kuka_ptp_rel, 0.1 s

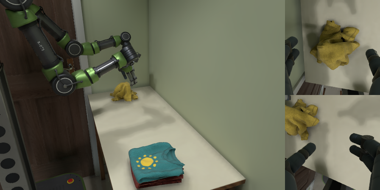R joints -6 11 98 56 -93 88, 573 -41 212, 28 31 -91, 24 -94 -25, 59, tips 0 -39 145, 12 38 146, -12 38 146. L joints 1 32 69 34 -99 87, 673 187 177, 10 11 -99, -9 -99 -12, 121, tips 0 70 146, 12 -68 147, -12 -68 147. Torso joints 737. Base. Camera 138 -1199 649, 37 84 -40, 91 -42 -2

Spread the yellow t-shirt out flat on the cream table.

R: GRIP(60.1)
L: PTP_REL {A1 -0.37, A2 1.05, A3 -3.26, A4 -0.11, A5 2.03, A6 -0.95}
L: GRIP(115.6)
L: SET_thumb({thumb_x 0.0, thumb_y 0.4, thumb_z 1.6})
L: SET_index({index_x 0.0, index_y -0.1, index_z 1.7})
L: SET_middle({middle_x 0.0, middle_y -0.4, middle_z 1.7})
